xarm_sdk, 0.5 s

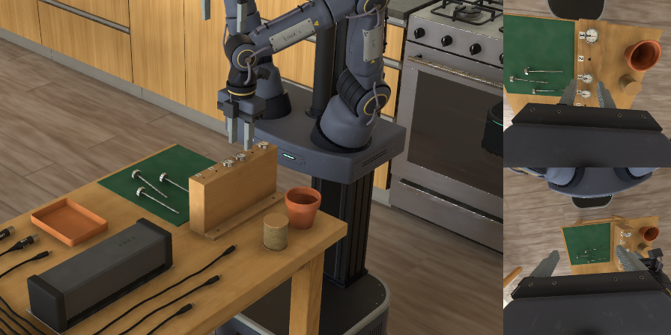R 301 -68 1221, 0 0 -100, 0 100 0, 110. L 438 124 1007, 0 0 -100, -2 100 0, 38. Camera 1716 1326 1928, -64 -59 -49, -68 73 2
right.set_servo_cartesian([301.4, -68.5, 1220.6, -180.0, -0.1, -180.0])
right.set_gripper_position(850)
left.set_servo_cartesian([438.2, 124.5, 1006.6, -180.0, 0.0, -178.9])
left.set_gripper_position(294)

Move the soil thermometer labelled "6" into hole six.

right.set_servo_cartesian([301.2, -68.6, 1220.6, -180.0, -0.1, -180.0])
left.set_servo_cartesian([437.6, 125.0, 992.3, -179.9, 0.1, -178.9])
left.set_gripper_position(247)
